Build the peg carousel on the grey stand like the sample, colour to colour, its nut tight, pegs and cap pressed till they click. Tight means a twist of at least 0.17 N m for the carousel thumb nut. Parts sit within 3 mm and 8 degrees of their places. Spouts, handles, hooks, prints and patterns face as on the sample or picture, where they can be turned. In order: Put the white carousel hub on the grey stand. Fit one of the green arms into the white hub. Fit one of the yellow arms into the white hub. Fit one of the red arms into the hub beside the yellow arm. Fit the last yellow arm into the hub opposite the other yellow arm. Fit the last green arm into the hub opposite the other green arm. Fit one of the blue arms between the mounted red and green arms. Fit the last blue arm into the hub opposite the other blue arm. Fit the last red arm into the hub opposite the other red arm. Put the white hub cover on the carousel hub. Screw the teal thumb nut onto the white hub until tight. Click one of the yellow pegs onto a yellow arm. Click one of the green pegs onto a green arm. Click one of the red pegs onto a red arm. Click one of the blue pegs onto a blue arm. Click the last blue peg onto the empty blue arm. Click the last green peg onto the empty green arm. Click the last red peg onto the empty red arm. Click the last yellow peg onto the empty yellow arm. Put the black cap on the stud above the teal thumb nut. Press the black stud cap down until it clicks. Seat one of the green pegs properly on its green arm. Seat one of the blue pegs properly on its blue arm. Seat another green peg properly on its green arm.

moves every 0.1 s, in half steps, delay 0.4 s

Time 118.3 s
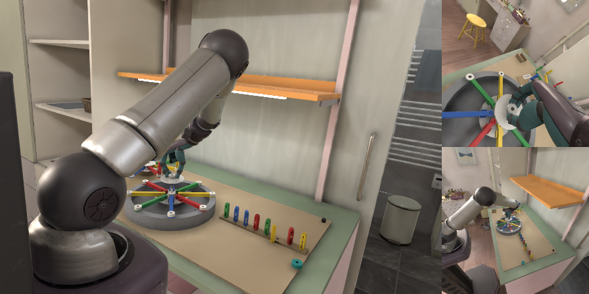C515 R466586478500600500406500533018t515528624i524561626m506561625r490543556l478542551e501491395

hold
R502498495
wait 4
R499498498500498500500
R501502497498498501500
R501506497
R501510497
R501512497
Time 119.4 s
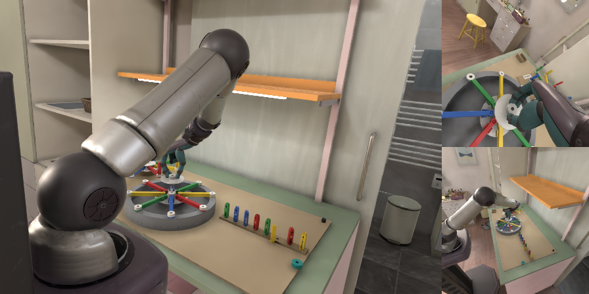C515 R466586477500600500406500533018t515528624i524561626m506561625r490543556l478542551e501491395

R499514498e500506509
R501514497e500506509
R499514498e500508509
R501514497e501510506
R501514497e502510506
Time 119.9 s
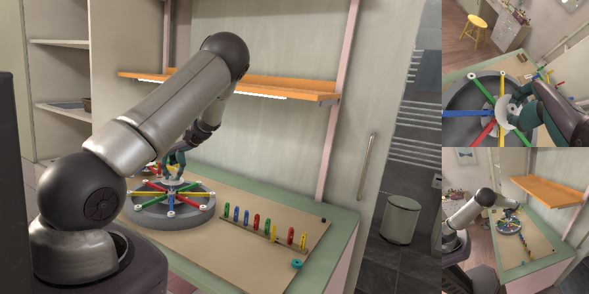C515 R467588477500600500405500532018t515528624i524561626m506561625r490543556l478542551e502492396

R501512497e502510506
R500512496e503510507
R500514496e503510507
R501514497e503510507
R501514497e503510507
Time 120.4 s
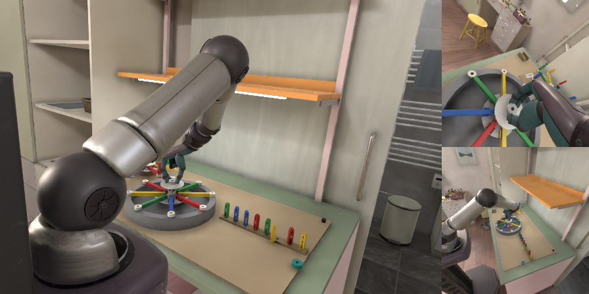C515 R466591477500600500405500532018t515528624i524561626m506561625r490543556l478542551e502493397

R501512497e503510507
R501512497i498492498e503510507
R501514497e503510507
R501514497e503510507
R501514497e503512507
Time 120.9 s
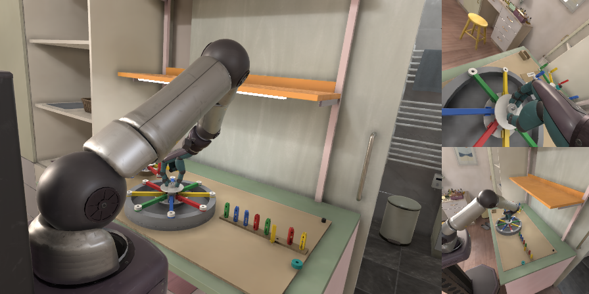C515 R466594477500600499405500532018t515528624i524561626m506561625r490543556l478542551e502495398

R501512497e502510506
R501510497e502510506
Re500506504
hold
hold
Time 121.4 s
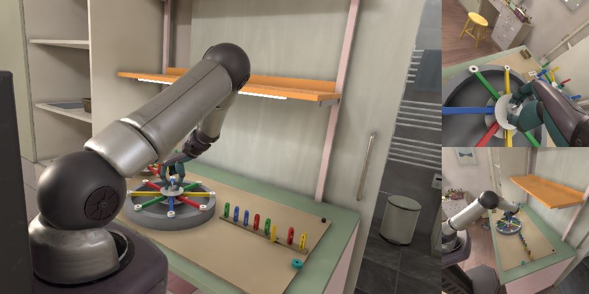C515 R466597477500600499405500532018t515528624i524561626m506561625r490543556l478542551e503496399

hold
Rt500507498i499495498m500497499
Rt500502500i500499500m500499500
Rt500498500i500502500m500502500
Rt500496500i500504500m500504500
Rt500494500i500509500m500509500r500500501l500500501
Rt500488500i500517499m500516499r500500503l501498503
Rt500493500i500512499m500512499r500499503l501497504
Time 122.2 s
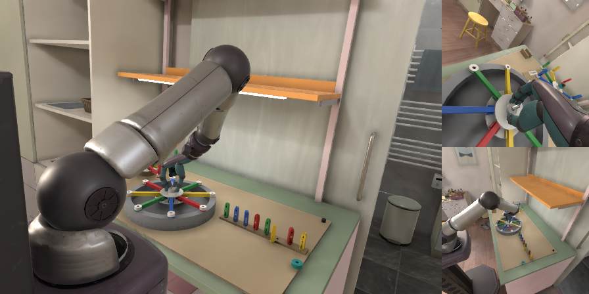C515 R466598477500600500405500532020t515527624i524562626m506561626r490543556l478542551e503497400

Rm500507500r500498507l500499503
Rr500499504l500499502
Ri500499500r500500504l500500502
R501496497r500500502
R501492497r500500502l501500502
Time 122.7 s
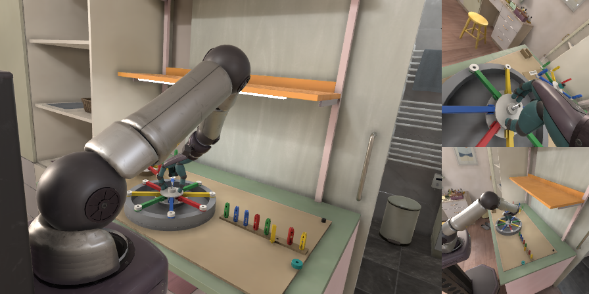C515 R467599477500600499405500532045t515517624i524577625m506577625r490542559l478540554e503497399

R501480497r500500502
R500454496r500500502l500500502
R506430493r500499501l500500502
R523418482501504502500r500499501
R545426463501510502500
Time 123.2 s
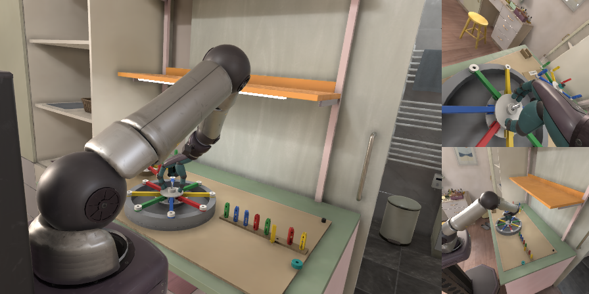C515 R467598477500600500405500532045t515517624i524577625m506577625r490541564l478540557e503497399

R579450440500518500500
R606474417500522500500
R624490405500526500500
R634498396500528500500
R636500395498530501500
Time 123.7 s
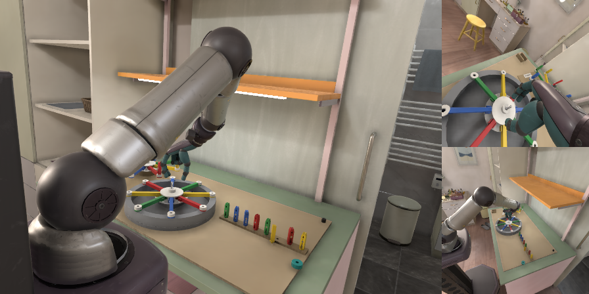C515 R471585474499600500406499535045t515517624i524577625m506577625r490540566l478539559e503490393

R637500395500530500500
R636500395500530500500e518482416
R636500395500530500500
R636504395498530501500
R636512395499530498500
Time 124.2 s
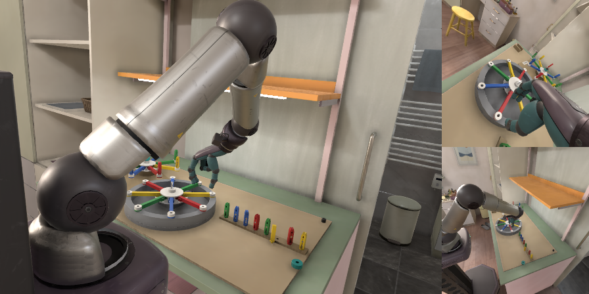C515 R497583455499600500415499553045t515517624i524577625m506577625r490540566l478539559e509482373

R636530395499528498500
R636554395499528498500
R636582395500528500500
R633598399500530500500
R621600406500526500500
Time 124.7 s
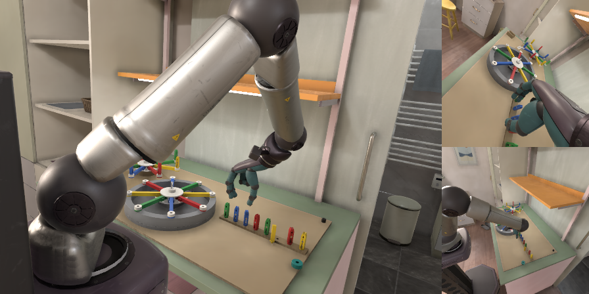C515 R525584433499600500428499570045t515517624i524577625m506577625r490540566l478539559e513480356

R601588421499522498500
R568562445499516498500
R538536468
R515514485
R504504494
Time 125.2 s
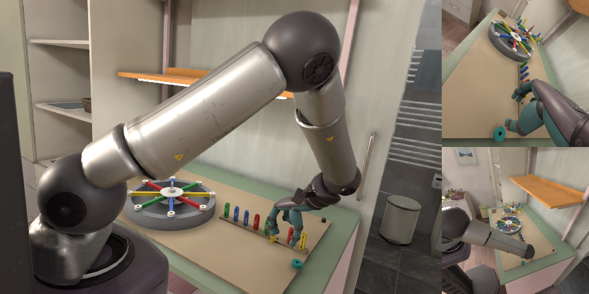C515 R553601413499600501444499583045t515517624i524577625m506577625r490540566l478539559e524490345

hold
hold
hold
hold
hold
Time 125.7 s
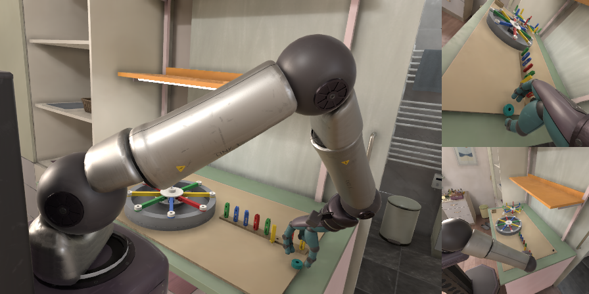C515 R560608407500600500448500586045t515517624i524577625m506577625r490540566l478539559e529497342

hold
hold
R496498502
R494498502
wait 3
R497510499t500502500i500498500m500497500
R496520500t500505500i500495500m500495500
R496526500m500495500
R497524499t500504500i500496500m500495500
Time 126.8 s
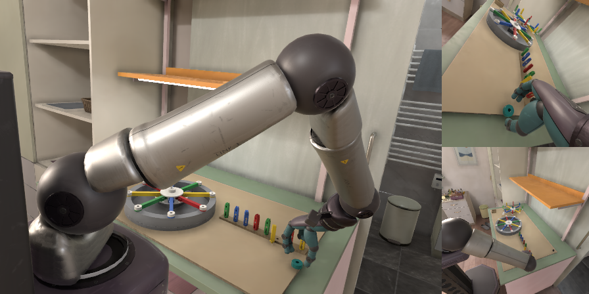C515 R560608408500600500448500586045t515517624i524577625m506577625r490540566l478539559e529497342

R497516499t500504500i500496500m500495500
R497510499i500496500m500495500
Rt500504500i500496500m500495500
Rt500504500i500496500m500494500
Rt500504500i500496500m500494500
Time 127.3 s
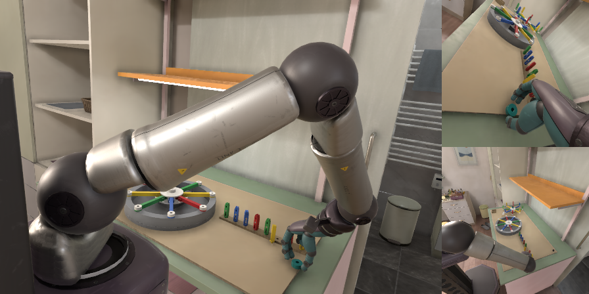C515 R559612408500600500448500586035t515522624i524571625m506571625r490540566l478539559e530499342

Rt500504500i500496500m500494500
Rt500499500i500496500m500500499
Ri500496500
R500494500i500495500
R500484500t500510498i500498499m500494499r500500499
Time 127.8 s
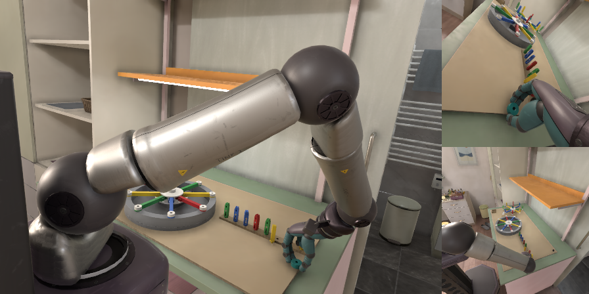C515 R559613408500600500448500586024t515526625i524565625m506564626r490540566l478539559e531500342

R493458503499498498500t501517496i499496498m499491498r500500497l501500498
R481424511499496498500t501513498i499499499m500494499
R456396530500488500500t501512497i499496498m500493497r500500497l501501497e451428517
R425382552500478500500t501513497i499494499m500492497r500500497
R396392576500466500500t501515496i499493498m499491496r500500497l500500498
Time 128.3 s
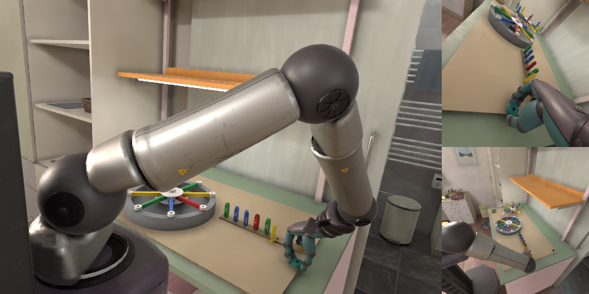C515 R559612408500600500448500586022t515525624i524562625m507563625r490540566l478539559e531500342

R374418592500458500500r500500497l500500498
R362450599501456502500r500500497l500500498
R359476602501456502500t500516496l500501498
R358490601501456502500r500501497l500501498
R359496602500454500500t500517495m500491496l500501498
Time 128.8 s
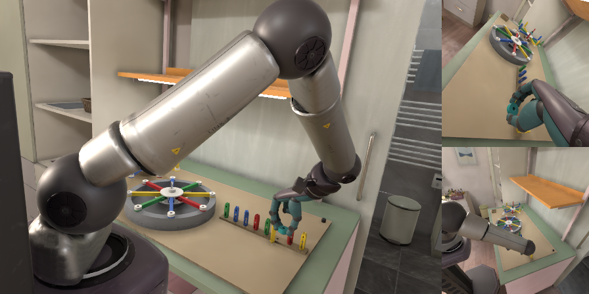C515 R547592417501600500437500578021t516527624i524562625m506563625r490540561l479540555e521487346

R357498603500454500500l500501498
R357498603500454500500r500501499
R359498602501454502500t501518495i499493498m500490496
R358498601501454502500r499501499
R359498602501456502500r499501499
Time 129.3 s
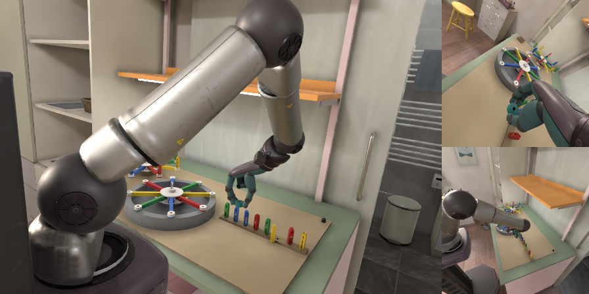C515 R518587438500600500415500553020t515527624i524562625m506563625r490541557l478541552e516483359

R358498601501456502500
R366498597503458501500t500520494i498492497m500489495r500501499
R377498588502460499500
R401498569502468499500
R433498546500478500500
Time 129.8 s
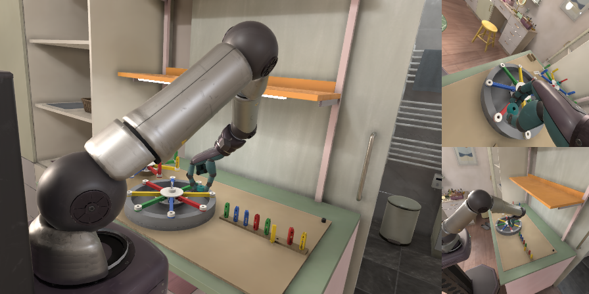C515 R489587460499600500403499523020t516527624i524562625m506563625r490542556l478542551e512489380

R464498522
R486498508
hold
hold
hold
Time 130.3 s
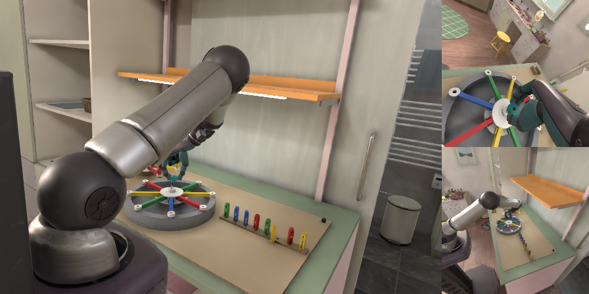C515 R467587476499600500400499499020t515527624i523562625m507563625r490543556l478542551e503498400

hold
hold
hold
hold
R503498497
R505498496
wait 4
R500500496506500499500
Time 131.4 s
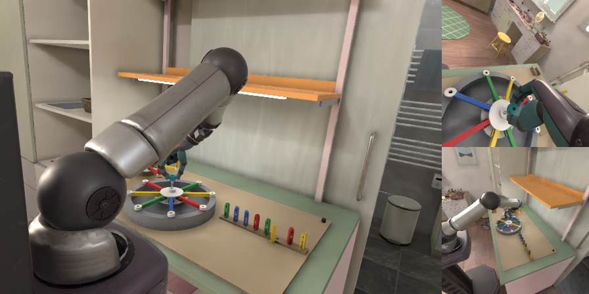C515 R466587477499600500400499498020t515527624i523562625m507563625r490543556l478542551e502498401

R500504496516498502500
R500506496518498501500
R500510496
R501512497507500501500
R499514498
R499514498i500493498m499488495
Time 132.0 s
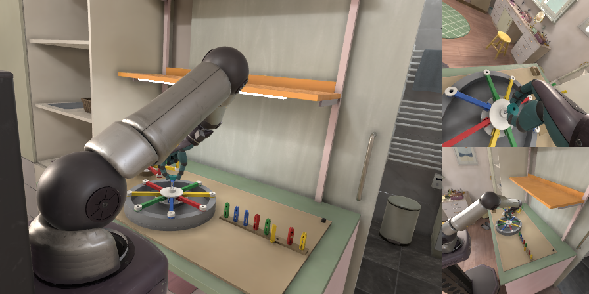C515 R467587477499600503400499498020t515527624i523562625m507563625r490543556l478542551e503498400

R499514498
R501516497
R501496497
hold
hold
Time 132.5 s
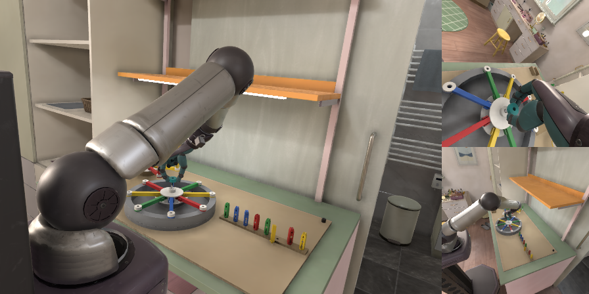C515 R467590477498600509400498498020t515527624i523562625m507562625r490543556l478542551e505498399

hold
hold
hold
R501490497
R501482497
